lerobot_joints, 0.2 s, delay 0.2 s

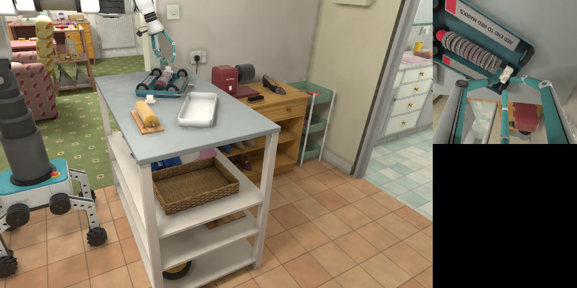R joints 93 15 -96 85 71 -88 13, 715 -15 878, 26 -16 -95, 53 85 0, 29, tips 0 -21 200, 18 11 200, -18 10 199. Torso joints 299. Base. Camera 220 -1461 1245, 42 77 -49, 88 -47 2
{"j1.pos": 93.1, "j2.pos": 14.6, "j3.pos": -95.8, "j4.pos": 84.7, "j5.pos": 71.3, "j6.pos": -87.8, "j7.pos": 13.5, "grip.pos": 17, "thumb_x.pos": 0.0, "thumb_y.pos": -21.0, "thumb_z.pos": 199.7, "index_x.pos": 17.9, "index_y.pos": 10.6, "index_z.pos": 199.6, "middle_x.pos": -18.2, "middle_y.pos": 10.3, "middle_z.pos": 199.3, "t1.pos": 298.8, "forward.pos": 0.0, "left.pos": 0.0, "turn_left.pos": 0.0}

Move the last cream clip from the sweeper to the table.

{"j1.pos": 91.1, "j2.pos": 14.3, "j3.pos": -96.8, "j4.pos": 84.0, "j5.pos": 69.3, "j6.pos": -86.2, "j7.pos": 13.8, "grip.pos": 17, "thumb_x.pos": 0.0, "thumb_y.pos": -21.2, "thumb_z.pos": 199.7, "index_x.pos": 17.3, "index_y.pos": 9.9, "index_z.pos": 199.8, "middle_x.pos": -18.0, "middle_y.pos": 10.6, "middle_z.pos": 199.2, "t1.pos": 298.8, "forward.pos": 0.0, "left.pos": 0.0, "turn_left.pos": 0.0}
